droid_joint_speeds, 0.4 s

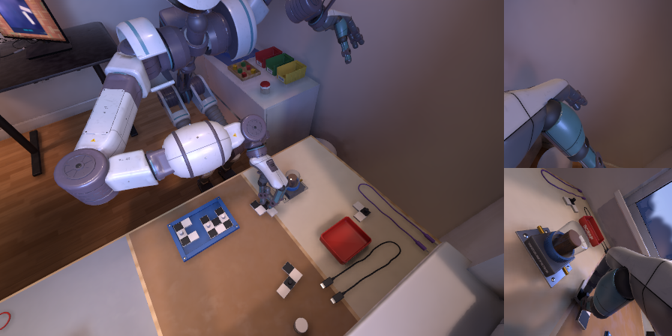R joints 116 43 -90 124 35 -94 62, 705 -121 29, 12 -38 -92, 98 20 4, 0, tips 21 45 153, 24 73 154, 9 54 87. L joints 26 133 25 141 85 -101 -171, 550 400 322, 61 26 -75, 39 -92 0, 119, tips 21 14 152, 30 -130 154, 6 -130 154. Torso joints 274. Base. Camera 1010 -387 720, -51 36 -78, 61 79 -3

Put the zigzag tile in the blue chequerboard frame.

[0.02, 0.00, 0.03, 0.01, 0.04, -0.02, -0.02, 1.00, 0.000, 0.000, 0.000, 0.000, 0.000, 0.000, 0.000, 0.001, -0.010, 0.00, 0.00, 0.00, 0.00, 0.00, 0.00, 0.00, 0.00, 0.000, 0.000, 0.000, 0.000, 0.000, 0.000, 0.000, 0.000, 0.000, 0.000, 0.000, 0.000, 0.000]
